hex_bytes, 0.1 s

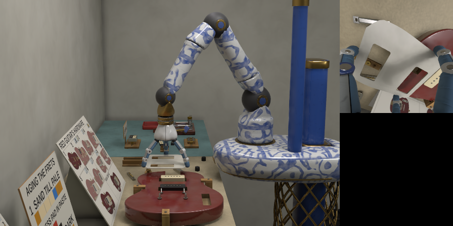R -19 518 1752, 0 100 3, 0 3 -100, 142, tips 0 -91 141, 79 45 141, -80 45 140. Base. Camera 600, 0 19 98, 100 1 0

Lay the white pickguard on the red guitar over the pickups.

8409307FB800800800000800800800800800800800800800800800800
